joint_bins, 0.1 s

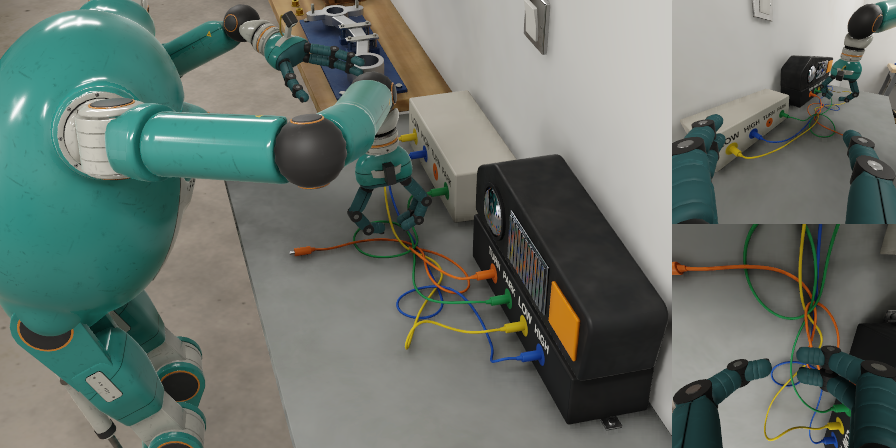R joints 108 63 -88 113 88 -81 65, 470 -175 84, 10 -12 -99, 98 15 9, 24, tips 0 -21 129, 12 20 130, -12 20 131. L joints 6 45 18 141 -97 48 -113, 412 195 177, 64 -74 -22, -76 -65 -2, 126, tips 0 75 145, 12 -74 147, -12 -74 147. Torso joints 437. Base. Camera 249 -1658 1097, 7 83 -55, 99 -11 -4

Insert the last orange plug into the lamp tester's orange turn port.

128 126 129 129 130 126 145 48 128 128 128 128 128 128 128 128 128 128 128 128 128 128 128 128 255 128 128 128 128 128 128 128 128 128 128 128 128 128
